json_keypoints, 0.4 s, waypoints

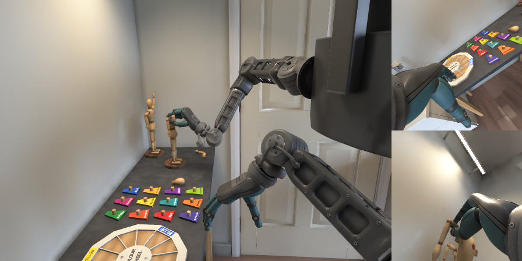R 416 -623 260, 77 -63 -9, 9 -4 100, 5, tips 13 29 124, 16 55 126, 6 44 68, -10 42 61. L 389 0 136, 0 -2 -100, -90 43 -1, 96, tips 15 12 123, 21 -106 124, 4 -106 125, -13 -107 122. Camera 607 481 524, -26 -92 -28, -96 28 -5
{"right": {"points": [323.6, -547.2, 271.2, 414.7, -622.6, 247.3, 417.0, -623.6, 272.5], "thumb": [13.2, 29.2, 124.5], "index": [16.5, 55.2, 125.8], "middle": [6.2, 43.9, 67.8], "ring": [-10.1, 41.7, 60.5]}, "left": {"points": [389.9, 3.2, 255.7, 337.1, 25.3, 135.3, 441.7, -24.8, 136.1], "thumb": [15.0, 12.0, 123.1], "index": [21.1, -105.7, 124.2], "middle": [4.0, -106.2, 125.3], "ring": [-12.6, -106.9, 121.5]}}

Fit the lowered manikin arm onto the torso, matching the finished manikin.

{"right": {"points": [323.6, -547.3, 268.0, 414.5, -623.3, 246.3, 416.5, -624.0, 266.2], "thumb": [13.8, 35.4, 123.1], "index": [17.1, 50.3, 124.6], "middle": [6.2, 43.9, 68.0], "ring": [-10.1, 41.7, 60.2]}, "left": {"points": [389.9, 3.1, 255.6, 337.1, 25.2, 135.3, 441.7, -24.9, 136.1]}}
